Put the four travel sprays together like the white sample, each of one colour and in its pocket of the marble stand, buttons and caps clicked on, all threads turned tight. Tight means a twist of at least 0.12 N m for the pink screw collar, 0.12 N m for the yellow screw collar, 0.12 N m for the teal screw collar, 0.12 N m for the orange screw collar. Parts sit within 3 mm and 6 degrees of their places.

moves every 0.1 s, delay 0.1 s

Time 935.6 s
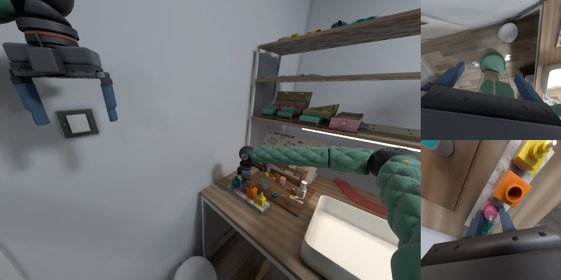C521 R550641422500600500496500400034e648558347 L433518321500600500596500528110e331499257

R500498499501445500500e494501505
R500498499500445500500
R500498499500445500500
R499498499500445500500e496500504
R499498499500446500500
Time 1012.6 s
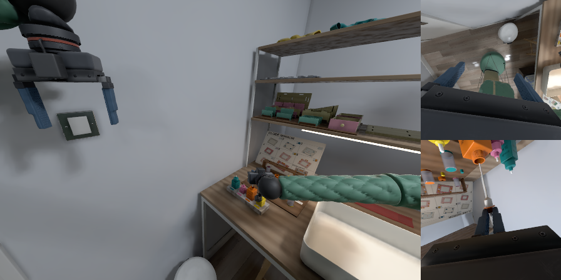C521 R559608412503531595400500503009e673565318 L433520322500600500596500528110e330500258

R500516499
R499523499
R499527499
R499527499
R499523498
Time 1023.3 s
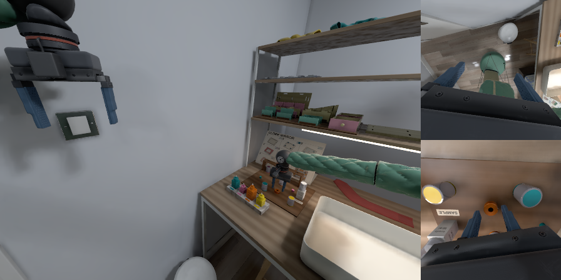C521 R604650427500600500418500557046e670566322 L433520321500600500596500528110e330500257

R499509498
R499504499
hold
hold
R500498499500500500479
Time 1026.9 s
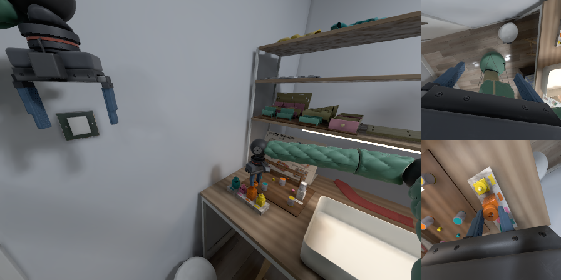C521 R560626408500600500409500460031e662561333 L433520321500600500596500528110e330500257

R495501509
R495505507
R498509501
R500511499
R500511499
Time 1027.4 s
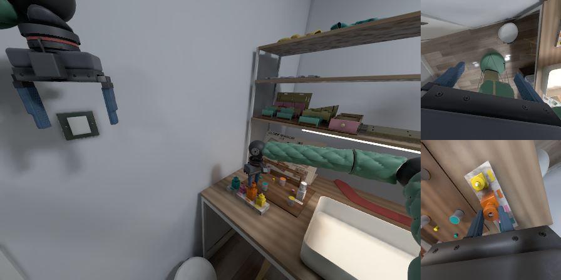C521 R559629410500600500409500460031e660561335 L433520321500600500596500528110e331500257

R500509499
R499507498
R499503499
hold
hold
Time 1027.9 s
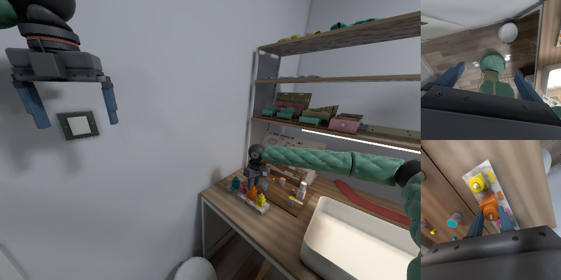C521 R559633411500600500408500460031e660563335 L433520321500600500596500528110e330500257

hold
R499499499501522500500e496500505
R499499499500545500500
R499500499500554500500e497500505
R499500499501555500500
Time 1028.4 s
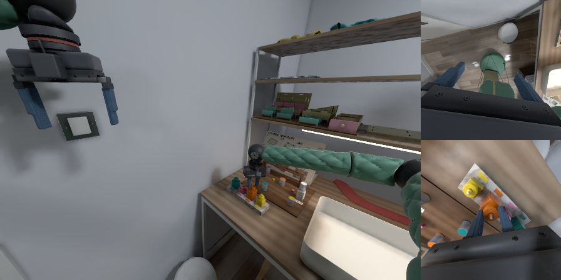C521 R559634411500600499400500500031e660563336 L433520321500600500596500528110e330500258

R500500499501555500500
R500500499501555500500e497502504
R500500499500556500500
R500500499500556500500
R500500499500555500500e496501505
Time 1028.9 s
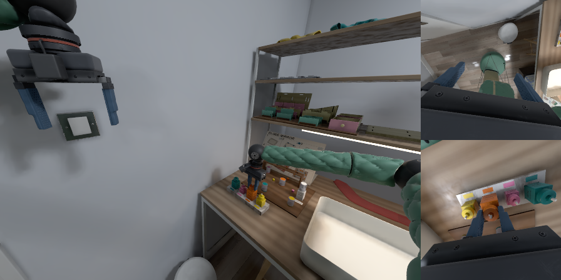C521 R559634411500600500448500586031e660564335 L433520321500600500596500528110e330500258

R500500499500555499500
R500500498500555499500
R500500498500555499500e496501505
R500500498500554500500
R500500498500556500500
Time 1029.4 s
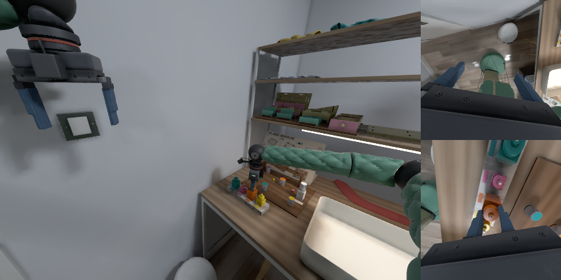C521 R559634411500600500545500589031e660564335 L433520321500600500596500528110e330500258

R500500498500555499500e496500506
R499500498499555499500
R499500498499556500500
R500500498499556500500e496502505
R500500498499555500500
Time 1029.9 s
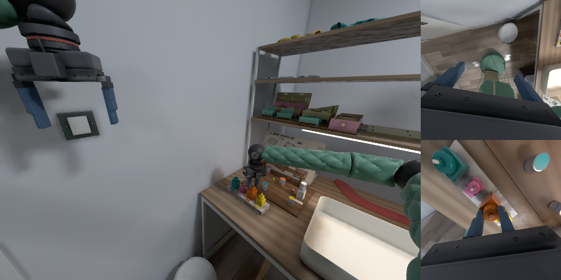C521 R559634411500600500600500508031e660564335 L433520321500600500596500528110e331500257

R499500498499555500500
R499500498500556500500e496501505
R499500498500555500500
R499500498500555500500
R499500498500554501500e497501504
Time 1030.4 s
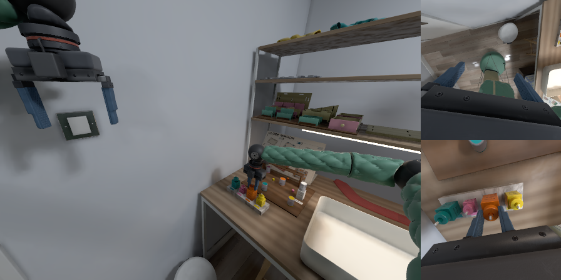C521 R559634411500600500558500419031e660564335 L433520321500600500596500528110e330500258

R499500498500554501500
R499499498500551501500
R498499499500533501500
hold
R499499499500502500500
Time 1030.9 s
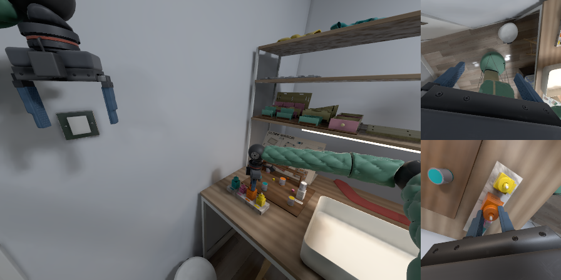C521 R559634411500600500483500401031e660564335 L433520321500600500596500528110e330500257

hold
hold
R499499498500500500510
R499499498500500500509
hold
hold
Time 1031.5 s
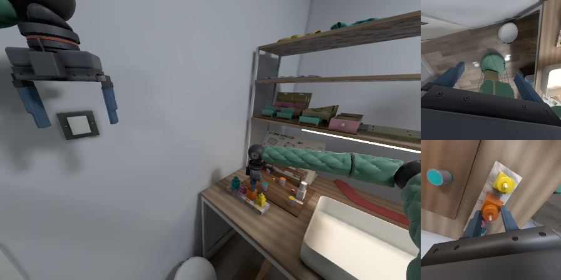C521 R559634411500600500483500402040e660564335 L433520321500600500596500528110e330500257

R500498499500496500500
R500498499500478500500
R499498499500459500500e496498505
R499498499500449500500
R499498499500446500500
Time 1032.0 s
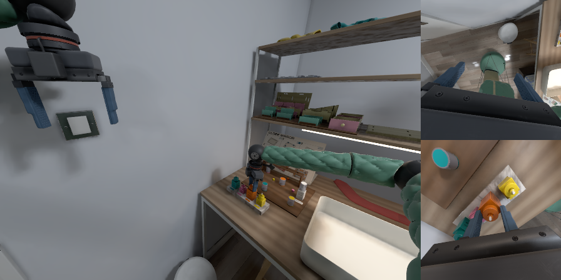C521 R559634411500600500523500403040e660564335 L433520321500600500596500528110e330500257

R500499499500446500500e496500505
R500498499500447500500
R499498499500447500500
R499498498500446500500
R499498499500448500500e496500505
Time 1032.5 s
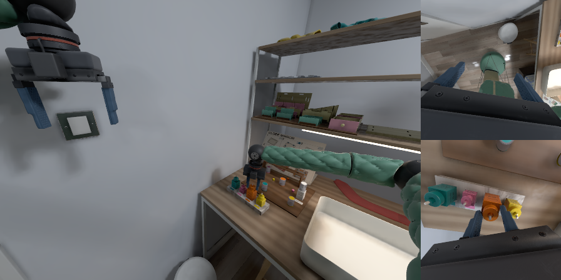C521 R559634411500600500594500465040e660564335 L433520321500600500596500528110e330500257

R500498499500446500500
R500498499500446500500e496499505
R499499498500447500500
R499498499500447500500
R499498499500447500500e496498506
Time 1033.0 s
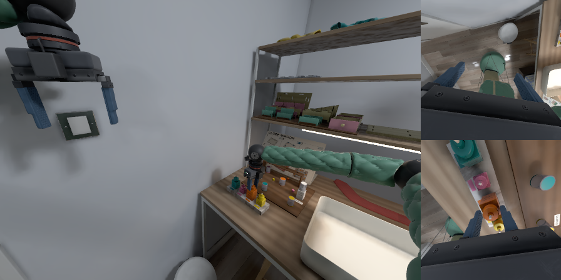C521 R559634411500600500581500559040e660564335 L433520321500600500596500528110e330500257

R500498499500447500500
R499498499501448500500
R499499499501448500500
R500498499500448500500e496499506
R500498499500446500500
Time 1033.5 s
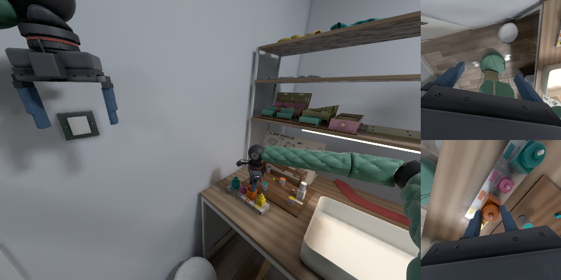C521 R559634411500600500496500600040e660564335 L433520321500600500596500528110e330500257

R499498499500447500500
R499498498501446500500e496501505
R500498499501447500500
R500498499500447500500
R499498499500447500500e497500505
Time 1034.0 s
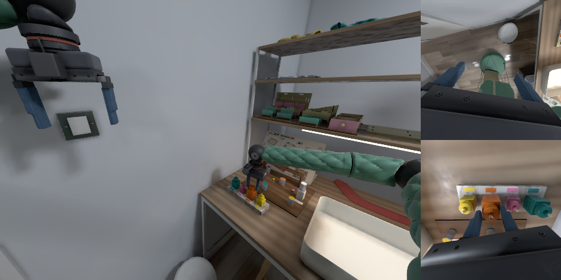C521 R559634411500600500414500552040e660563335 L433520321500600500596500528110e330500257

R499498499500447500500
R499498499501446500500
R499499498501447500500e497500505
R500498498500451500500
R500497499500470500500
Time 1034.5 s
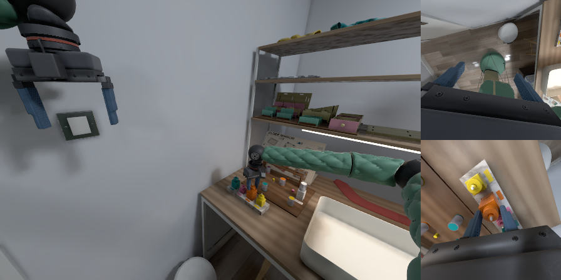C521 R559634410500600500409500458040e660563335 L433520321500600500596500528110e330500257

R500498499500489500500
hold
hold
R499498499500500500486
hold
hold
